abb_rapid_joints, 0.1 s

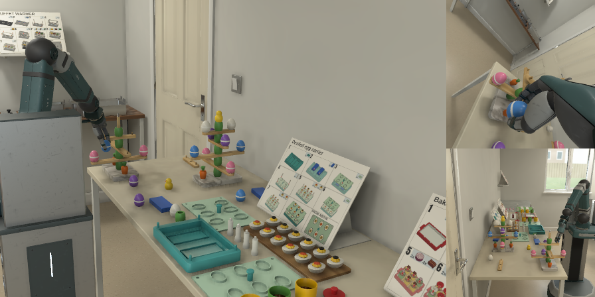R joints 42 8 125 7 -25, 421 -329 172, -10 -25 -96, 92 -39 0, 32, tips 15 22 124, 21 70 125, 4 70 125. Torso joints 576. Base. Camera -1611 194 745, 85 -46 -27, -47 -88 3
MoveAbsJ [42.3,7.8,125.1,7.5,-24.8], vmax, fine, tool0;
g_MoveTo 32.5;
Set_thumb [14.9,22.2,124.1];
Set_index [20.8,69.6,125.3];
Set_middle [3.9,69.7,125.3];
Set_torso [575.9];
Set_base [0.0,0.0,0.0];

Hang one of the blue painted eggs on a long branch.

MoveAbsJ [37.7,9.6,117.5,13.4,-24.2], vmax, fine, tool0;
g_MoveTo 17.8;
Set_thumb [15.9,34.7,121.6];
Set_index [20.4,61.0,123.5];
Set_middle [4.1,66.1,123.8];
